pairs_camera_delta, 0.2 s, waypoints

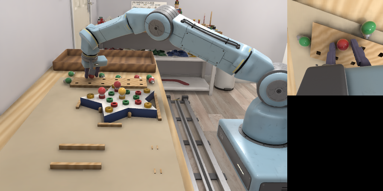R -250 -91 1169, -21 75 62, 86 -16 49, 36. Base. Camera 1181, 3 -92 -38

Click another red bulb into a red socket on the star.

position x=+3 y=+0 z=+3 rotation rx=+0.1 ry=+0.3 rz=+0.0 grip=-36
